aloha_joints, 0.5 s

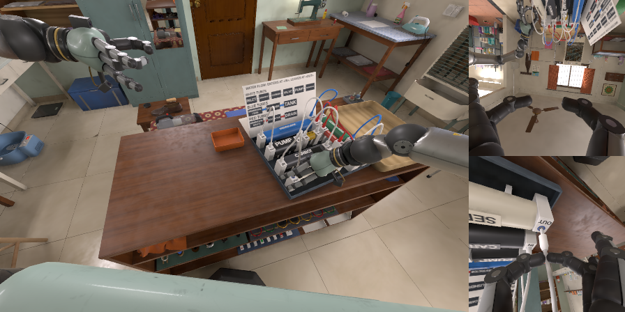R joints 93 66 -108 116 -40 7 -6, 519 -181 948, 23 57 -79, -84 52 13, 1, tips 0 -11 130, 23 78 145, 0 7 131, -23 78 145. L joints 98 81 -80 105 -26 54 -3, 535 239 1316, 22 -96 -17, 97 23 -1, 43, tips 0 31 129, 23 -102 129, 0 -29 131, -23 -103 129. Torso joints 753. Base. Head 6 50. Camera 131 8 1475, 63 6 -77, 10 -100 0
[1.709, 1.420, -1.396, 1.833, -0.456, 0.942, -0.060, 0.34, 0.000, 0.031, 0.129, 0.023, -0.102, 0.129, 0.000, -0.029, 0.131, -0.023, -0.103, 0.129, 1.623, 1.148, -1.880, 2.016, -0.703, 0.126, -0.112, 0.00, 0.000, -0.011, 0.130, 0.023, 0.078, 0.145, 0.000, 0.007, 0.131, -0.023, 0.078, 0.145, 0.753, 0.000, 0.000, 0.000, 0.097, 0.881]

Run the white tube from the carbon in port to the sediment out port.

[1.710, 1.419, -1.396, 1.833, -0.456, 0.942, -0.060, 0.34, 0.000, 0.031, 0.129, 0.023, -0.102, 0.129, 0.000, -0.029, 0.131, -0.023, -0.103, 0.129, 1.602, 1.141, -1.885, 2.004, -0.684, 0.118, -0.127, 0.00, 0.000, -0.001, 0.123, 0.023, 0.078, 0.145, 0.000, -0.010, 0.120, -0.023, 0.078, 0.145, 0.753, 0.000, 0.000, 0.000, 0.097, 0.881]
